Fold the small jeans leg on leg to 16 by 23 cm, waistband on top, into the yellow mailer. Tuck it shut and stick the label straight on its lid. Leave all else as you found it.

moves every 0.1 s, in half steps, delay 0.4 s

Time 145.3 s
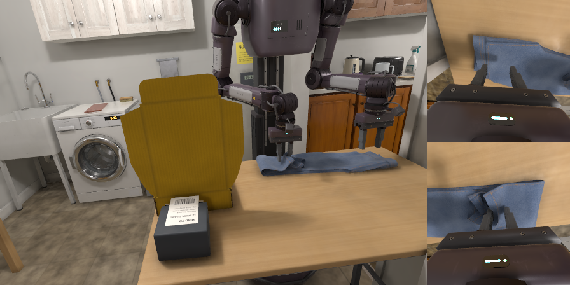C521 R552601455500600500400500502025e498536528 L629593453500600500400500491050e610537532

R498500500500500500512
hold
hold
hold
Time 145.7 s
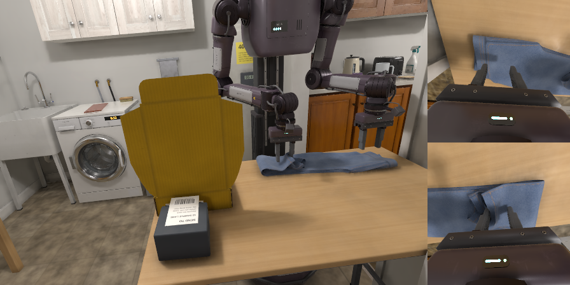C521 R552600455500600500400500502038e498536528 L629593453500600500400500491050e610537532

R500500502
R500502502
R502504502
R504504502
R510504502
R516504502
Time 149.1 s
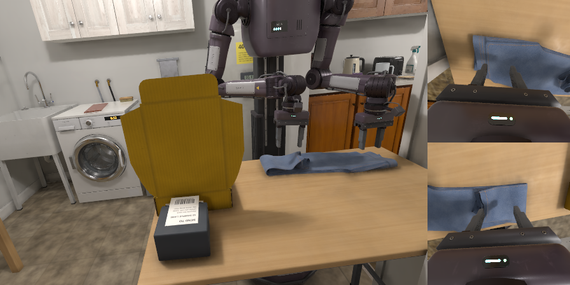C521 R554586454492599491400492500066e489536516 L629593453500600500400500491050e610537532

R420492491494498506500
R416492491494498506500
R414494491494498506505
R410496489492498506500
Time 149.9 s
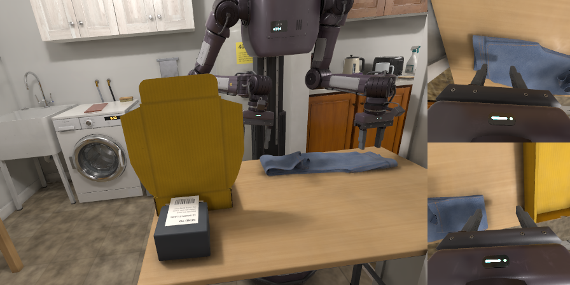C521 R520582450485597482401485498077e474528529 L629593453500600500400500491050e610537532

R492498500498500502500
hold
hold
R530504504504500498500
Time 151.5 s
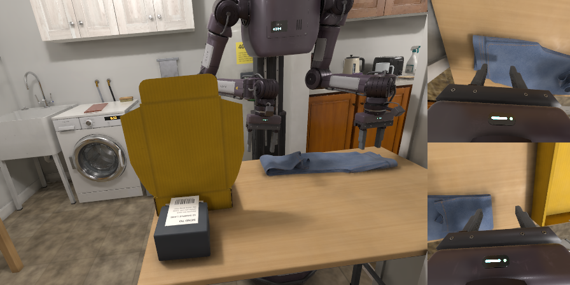C521 R530586449488599489401487494074e481532527 L629593453500600500400500491050e610537532

R548510505504500496496
R546508505504498496500
R546508507504498496496
R544510507
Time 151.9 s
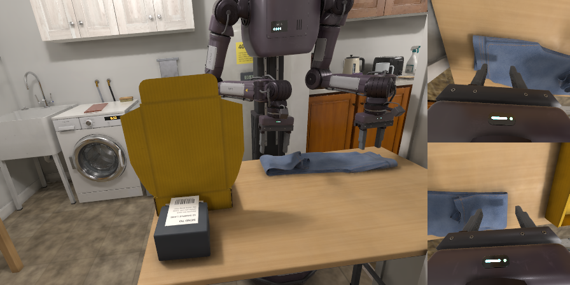C521 R542589450491599493401490492074e488535523 L629593453500600500400500491050e610537532

R544510505504500498500
R542510505504500496500
R538508505504498496500
R522504504
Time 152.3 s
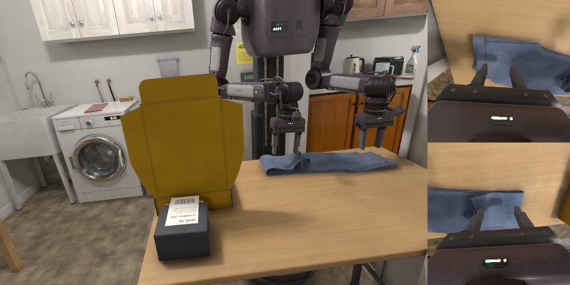C521 R552591451493600497401493491069e494537519 L629593453500600500400500491050e610537532

hold
hold
hold
R498500502
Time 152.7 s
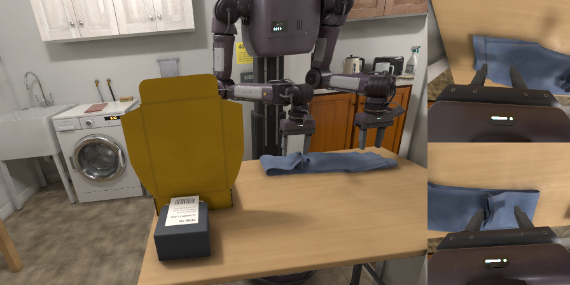C521 R561593451495600500401495490069e500538516 L629593453500600500400500491050e610537532

hold
R498500502
R498500502
hold
hold
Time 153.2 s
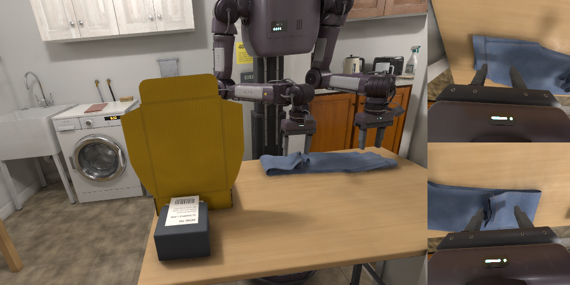C521 R561593451495600500401495490069e501538516 L629593453500600500400500491050e610537532

R500514502
R500528502
R500532502
R500530502
R500530500
R500528500500502498500
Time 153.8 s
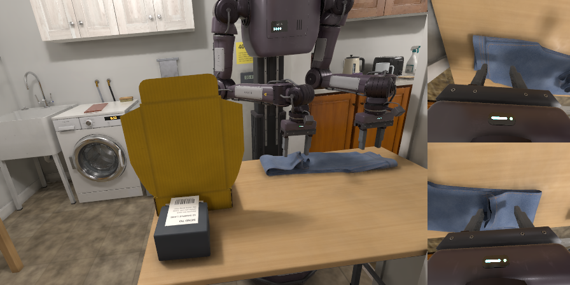C521 R561595451495600500401495490069e501538516 L629593453500600500400500491050e610537532

R500518502
hold
R498498502498500500497
R498498502498500500509
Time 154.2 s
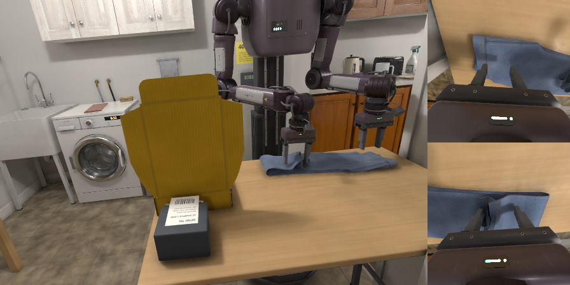C521 R561602451495600500401495490069e502538517 L629593453500600500400500491050e610537532

hold
hold
hold
hold
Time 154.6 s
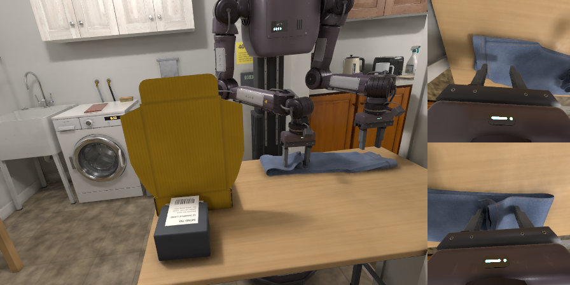C521 R561604451496600499400496491069e503538518 L629593453500600500400500491050e610537532

hold
hold
hold
R500498500
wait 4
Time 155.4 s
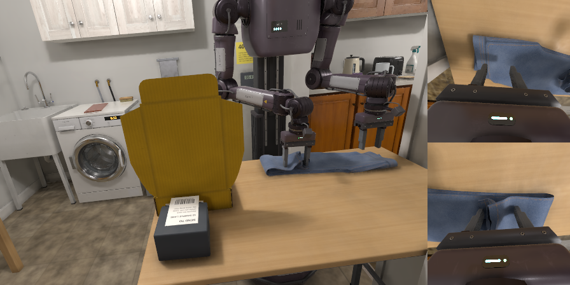C521 R561604451496600499400496491068e503538518 L629593453500600500400500491050e610537532

R498502502
R498504502
R500504502
R500502502
hold
R498502502
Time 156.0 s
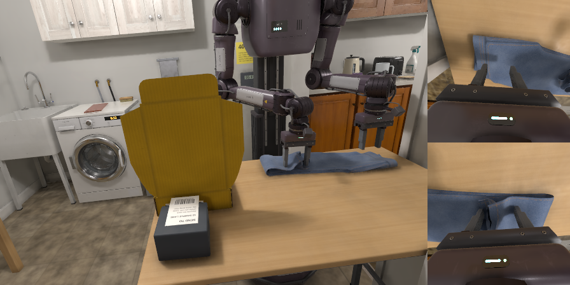C521 R561604451496600499400496491068e503538517 L629593453500600500400500491050e610537532

hold
R498502502
R500504500
hold
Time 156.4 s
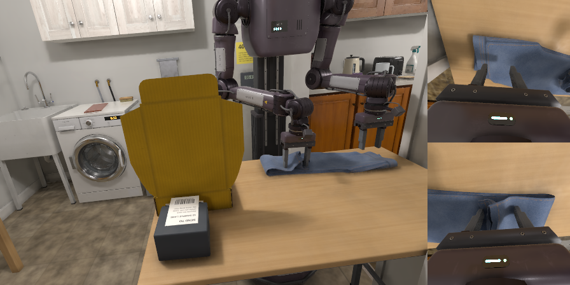C521 R561605451496600499400496491068e503538517 L629593453500600500400500491050e610537532

R498502502
hold
R498502502
hold
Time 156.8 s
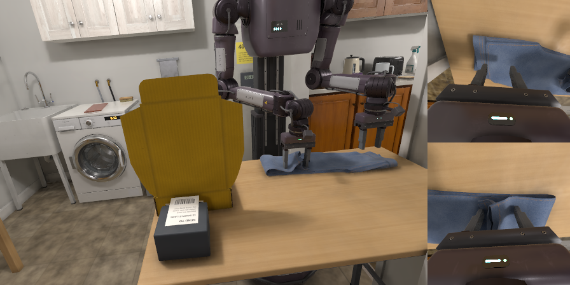C521 R561606451496600499400496491068e503538518 L629593453500600500400500491050e610537532

hold
R498502502500500500504
R500504502
R502504502502500500508
R504502502
R504502502500498500512
R504504504
R504504504500500500505
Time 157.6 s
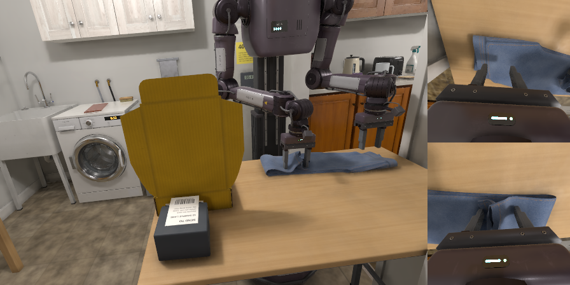C521 R561606451496600499400496491068e503538518 L629593453500600500400500491050e610537532

R504502502
R504502502500500500504
R506502504
R504502504500500500504
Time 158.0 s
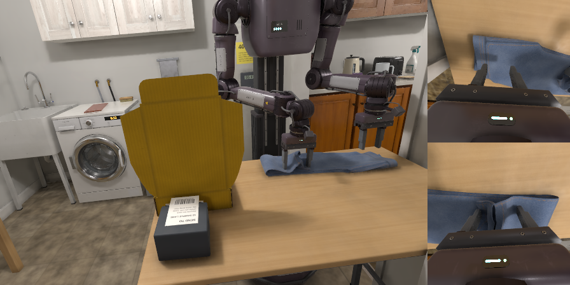C521 R562606451496600500401496490084e504538517 L629593453500600500400500491050e610537532

R504502504
R504500504500500500504
R506502504
R504502502500498500504
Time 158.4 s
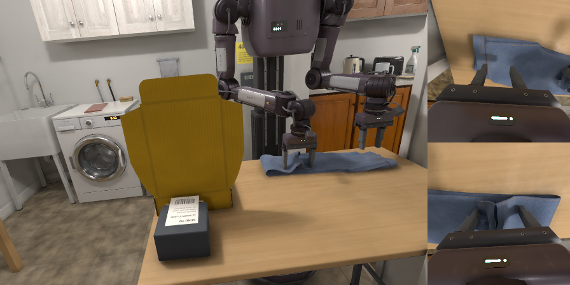C521 R563606451496600500401496491092e504538517 L629593453500600500400500491050e610537532

R504502502
R504502504
hold
R502502502
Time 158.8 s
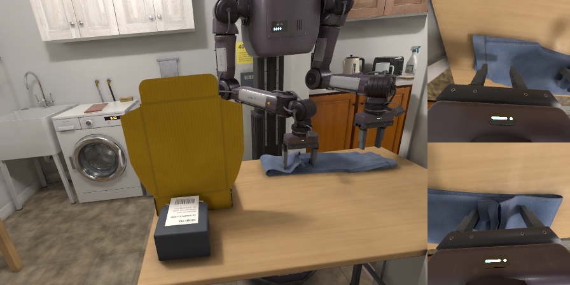C521 R564606451496600500401496490099e505538516 L629593453500600500400500491050e610537532

hold
hold
R500494502500500504500
R502492504500500508500
R502492504500502510500
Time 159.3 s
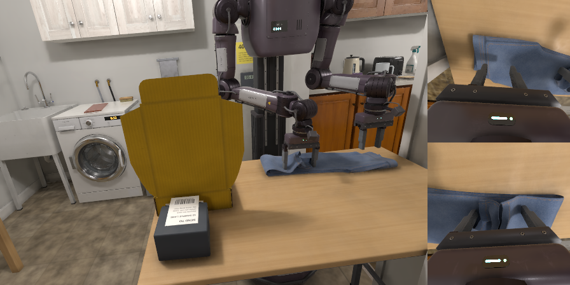C521 R564606451496600500401496490099e505538516 L629593453500600500400500491050e610537532

R498492504498502510500
R498496506498500508500
R498498508
R496498514
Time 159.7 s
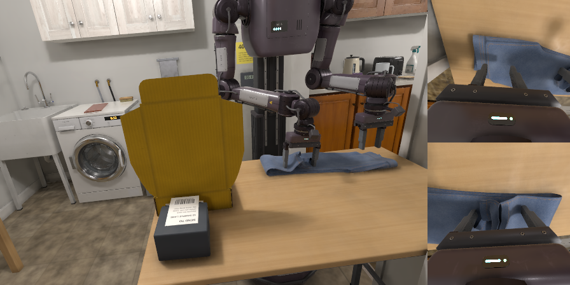C521 R565605452492600500401492490100e504538514 L629593453500600500400500491050e610537532

R496500518
R496500520
R496500520
R496500520
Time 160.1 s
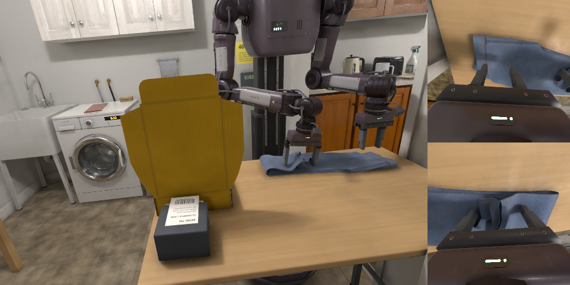C521 R564605453487599499401487491100e503538510 L629593453500600500400500491050e610537532

R496500518
R496500520
R496500520
R496500520
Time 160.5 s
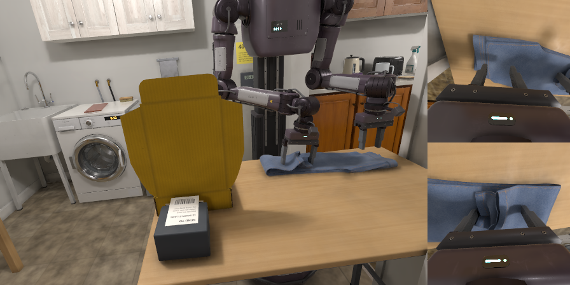C521 R564605457487599499401487491100e501538512 L629593453500600500400500491050e610537532

R496500522
R496498522
R496498518
R496500514
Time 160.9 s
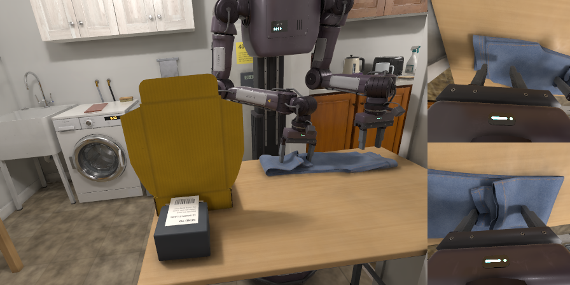C521 R563605460487599499401487491100e498537513 L629593453500600500400500491050e610537532

R498500512
R500494510500500498500
R500486508
R500478506500500498500
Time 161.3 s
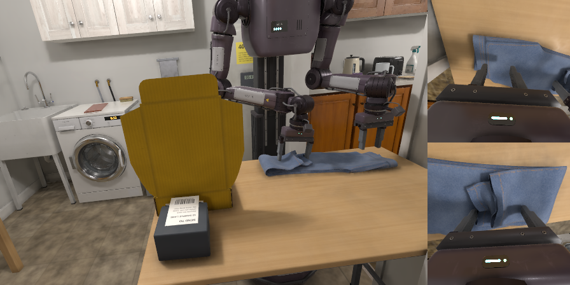C521 R562605464487599499401487491100e496537515 L629593453500600500400500491050e610537532

R500470504500500498500
R502462504500500498500
R502462504500500498500
R502476502
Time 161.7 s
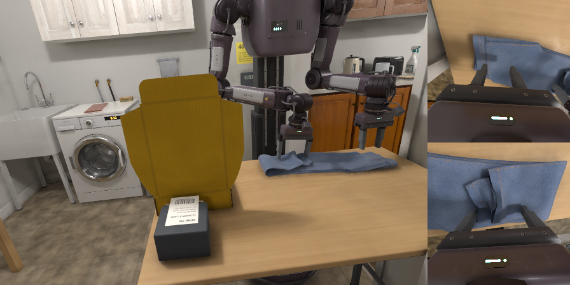C521 R562603466488599499401488491100e495537516 L629593453500600500400500491050e610537532

hold
hold
hold
hold
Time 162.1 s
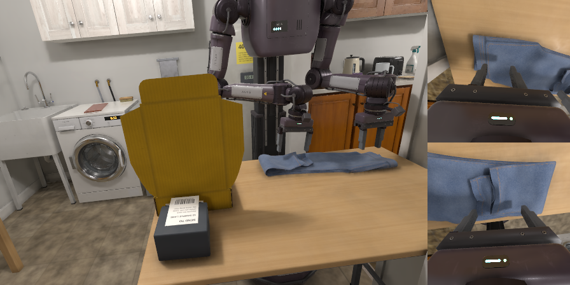C521 R563595467490599499401490491100e493536515 L629593453500600500400500491050e610537532

R470486490496500500497
R444474477494500502494
R432474475492502502500
R434476475492502502494
R434478477492500504500
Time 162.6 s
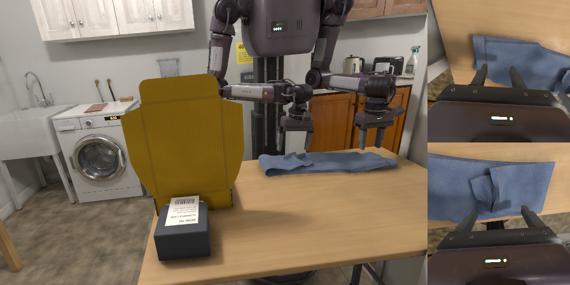C521 R562595466490599499401490491100e493537515 L629593453500600500400500491050e610537532

R436480479492500504500
R436484479492502504500
R436486481494502504500
R436486481494500504500
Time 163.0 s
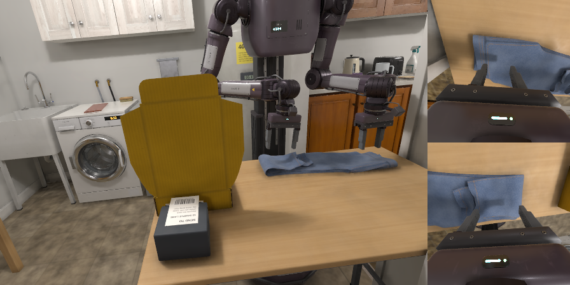C521 R548589460488599493401488492089e484534517 L629593453500600500400500491050e610537532

R438486481492500504496
R438488483492502504500
R438488483494502502495
R436490483494500504500
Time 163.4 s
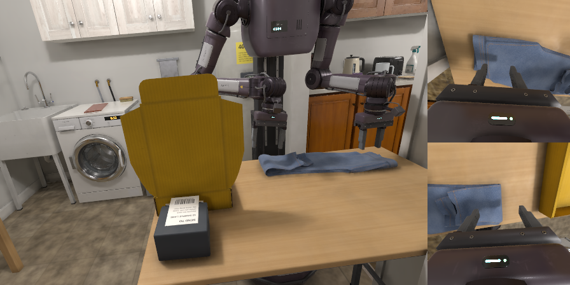C521 R534586456486598488401485493089e476530521 L629593453500600500400500491050e610537532

R438490485494500504500
R438490485492502504500
R438492485492502504497
R438492485494502504500
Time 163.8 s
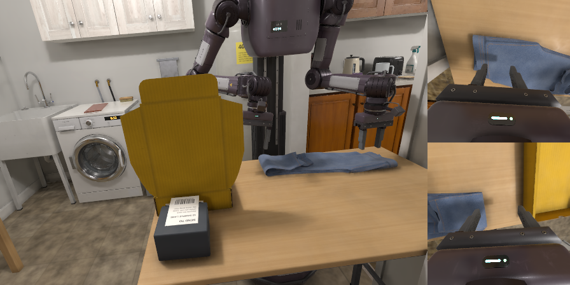C521 R520583451484597483402483495084e472527529 L629593453500600500400500491050e610537532

R438494487494502504500
R440496487492500504500
R444496489494500504500
R466498496
